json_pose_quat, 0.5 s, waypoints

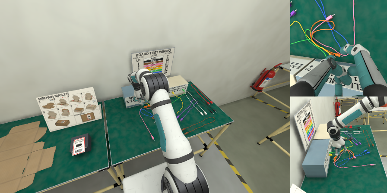R 680 -52 1019, -16 -25 -96, 80 53 -27, 39, tips 0 28 100, 18 -6 146, 16 22 109, -16 22 108, -17 -6 146. Base. Camera 23 160 1731, 69 -24 -68, -32 -95 0
{"arm": {"position": [0.680, -0.052, 1.019], "rotation": [0.013, -0.459, -0.876, 0.149], "gripper": 0.039, "thumb": [0.000, 0.028, 0.100], "index": [0.018, -0.006, 0.146], "middle": [0.016, 0.022, 0.109], "ring": [-0.016, 0.022, 0.108], "little": [-0.017, -0.006, 0.146]}, "base": [0.000, 0.000, 0.000]}

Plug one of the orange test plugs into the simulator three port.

{"arm": {"position": [0.710, -0.041, 0.990], "rotation": [-0.070, 0.006, -0.975, 0.209], "thumb": [0.000, 0.029, 0.100], "little": [-0.018, -0.005, 0.146]}}
